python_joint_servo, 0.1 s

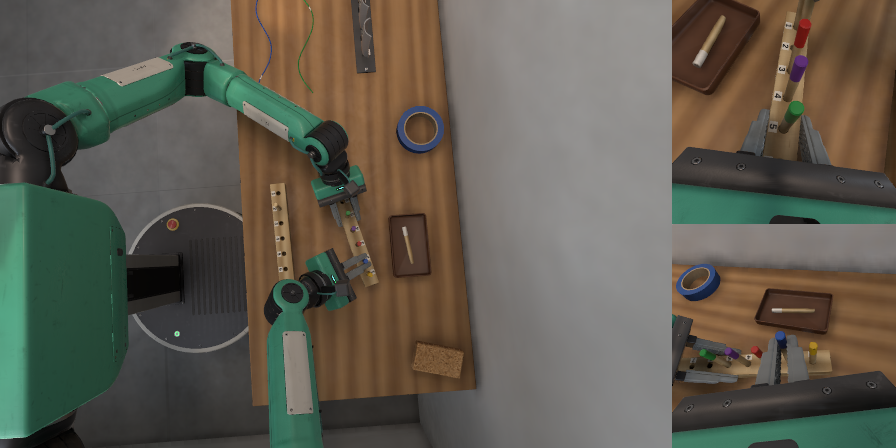R joints 103 17 -126 116 -156 58 112, 594 20 110, 73 31 -61, 37 -93 -3, 9. L joints 30 37 -36 105 -106 69 -37, 573 126 28, 18 -68 -71, -96 -26 0, 34. Torso joints 656. Camera 539 33 977, 0 8 -100, 100 -7 0
right.servo_j([1.800, 0.298, -2.192, 2.023, -2.722, 1.007, 1.959])
right.gripper.move(0.009)
left.servo_j([0.519, 0.652, -0.633, 1.833, -1.850, 1.197, -0.645])
left.gripper.move(0.034)
torso.move(0.656)

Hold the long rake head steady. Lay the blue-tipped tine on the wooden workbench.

right.servo_j([1.821, 0.313, -2.174, 2.021, -2.569, 0.977, 1.947])
right.gripper.move(0.000)
left.servo_j([0.515, 0.647, -0.642, 1.821, -1.862, 1.194, -0.648])
left.gripper.move(0.024)
torso.move(0.657)
